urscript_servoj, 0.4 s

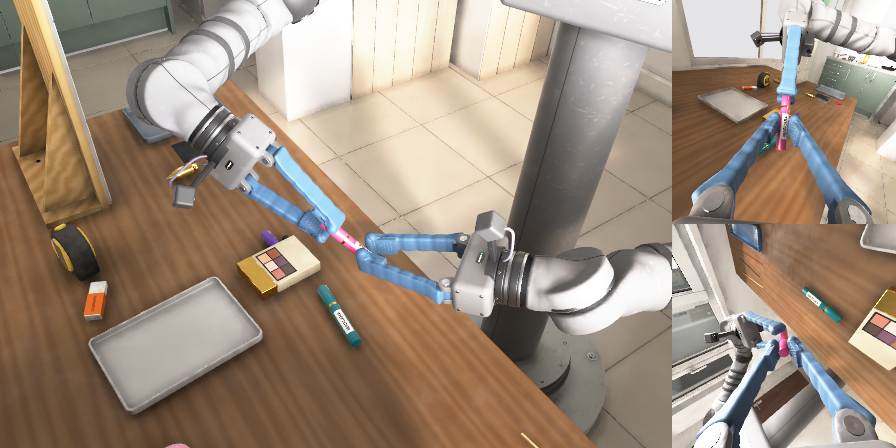R joints 61 31 -54 59 -99 106 158, 608 -121 135, -20 80 -56, 4 -56 -82, 13. L joints 35 22 -44 83 -85 50 -82, 592 -61 108, 22 -96 -17, -97 -23 2, 13. Camera 1062 237 682, -58 -44 -69, -60 80 0
servoj([1.0621, 0.5357, -0.9367, 1.0309, -1.7356, 1.8510, 2.7529]) # right
rq_move(227) # right
servoj([0.6096, 0.3906, -0.7737, 1.4453, -1.4919, 0.8749, -1.4388]) # left
rq_move(228) # left

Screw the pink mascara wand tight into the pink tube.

servoj([1.0597, 0.5397, -0.9331, 1.0384, -1.7349, 1.8471, 2.7603]) # right
rq_move(190) # right
servoj([0.6084, 0.3909, -0.7734, 1.4472, -1.4934, 0.8719, -1.4389]) # left
rq_move(254) # left
